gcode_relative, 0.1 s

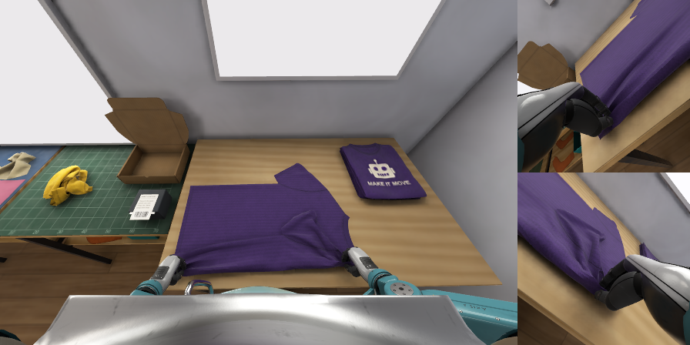R 231 -305 20, 3 0 -100, 100 2 3, 0, tips 16 43 122, 20 58 125, 4 57 125. L 209 265 21, 5 0 -100, -100 -1 -5, 0, tips 18 -45 122, 21 -57 126, 4 -50 123. Base. Head 0 52. Camera 115 0 689, 62 0 -79, 0 -100 0

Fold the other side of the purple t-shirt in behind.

T1 G91 G1 X0.1 Y0.1 Z4.5 A0.0 B-0.5 C0.0 S0.0
T2 G91 G1 X1.0 Y-0.1 Z3.7
